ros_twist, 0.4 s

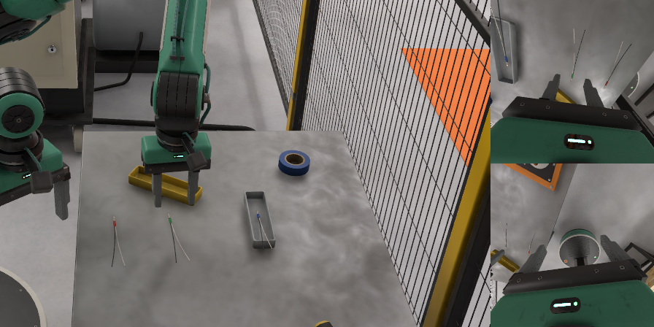R 590 -7 185, 0 0 -100, 0 -100 0, 110. L 555 296 69, 0 0 -100, -48 -87 0, 48. Camera 1409 -417 969, -56 58 -59, 67 73 8

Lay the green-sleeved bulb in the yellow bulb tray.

right_twist: {linear: {x: 0.000, y: 0.000, z: 0.000}, angular: {x: 0.00, y: 0.00, z: 0.00}}
right_gripper: {position: 0.110}
left_twist: {linear: {x: -0.024, y: -0.001, z: -0.083}, angular: {x: 0.02, y: 0.00, z: 0.00}}
left_gripper: {position: 0.016}
